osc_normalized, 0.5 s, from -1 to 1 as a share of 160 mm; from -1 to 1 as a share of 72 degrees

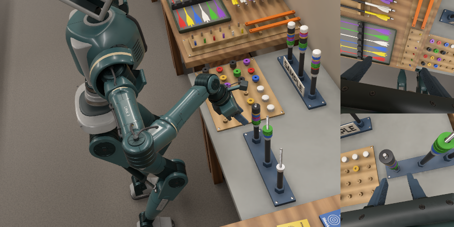R 411 -358 954, 48 0 -87, 0 -100 0, 44. L 507 303 1176, 0 0 -100, 0 -100 0, 110. Base. Camera 139 -1327 2049, 3 70 -72, 97 -20 -16

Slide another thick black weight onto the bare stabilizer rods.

[0.177, 0.785, -0.245, 0.006, 0.004, 0.000, 0.20, 0.000, 0.000, 0.000, 0.000, 0.000, 0.000, -1.00, 0.000, 0.000, 0.000]
